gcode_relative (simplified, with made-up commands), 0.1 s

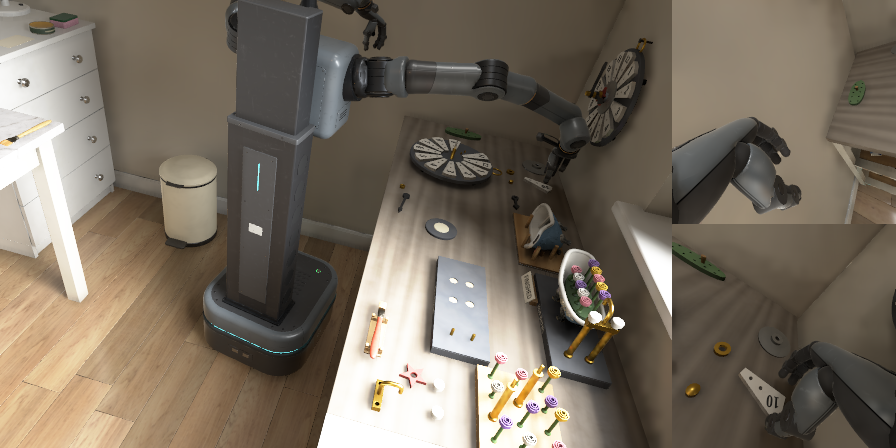R 400 -779 817, -1 -1 -100, 99 -13 -1, 52, tips 17 12 124, 27 81 124, 6 81 125, -13 40 66. L 538 -51 1032, 1 0 -100, -91 42 -1, 41, tips 17 -18 124, 26 -76 124, 6 -75 125, -13 -40 66. Base. Camera -1168 -542 1530, 77 23 -60, 38 -91 15

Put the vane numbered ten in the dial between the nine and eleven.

T1 G91 G1 X2.0 Y0.6 Z-5.1
T2 G91 G1 X0.0 Y0.0 Z0.0 A0.0 B0.0 C0.0 S41.0
